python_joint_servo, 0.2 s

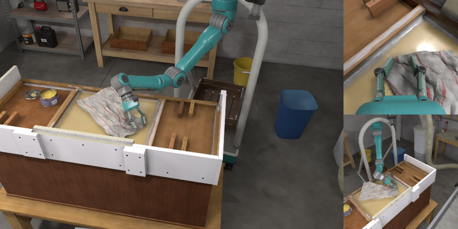R joints 30 53 63 48 -104 111, 1050 -242 998, 42 59 -69, 82 -57 2, 48. Camera 2028 219 2016, -72 -22 -66, -31 95 2
arm.servo_j([0.527, 0.925, 1.101, 0.834, -1.820, 1.942])
arm.gripper.move(0.048)

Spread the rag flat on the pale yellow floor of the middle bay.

arm.servo_j([0.536, 0.892, 1.166, 0.862, -1.903, 1.927])
